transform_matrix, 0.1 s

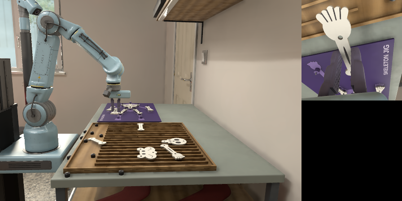R 406 -17 939, 0 -1 -100, -100 3 0, 16. Base. Camera 495 -1087 1173, 8 98 -18, 100 -7 2
matrix: -0.034 -0.999 0.004 0.406 -0.999 0.034 -0.005 -0.017 0.005 -0.004 -1.000 0.939; gripper: 0.016
base: 0.000 0.000 0.000

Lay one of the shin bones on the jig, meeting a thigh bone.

matrix: -0.051 -0.999 -0.001 0.411 -0.999 0.051 0.002 0.043 -0.002 0.001 -1.000 0.937; gripper: 0.011
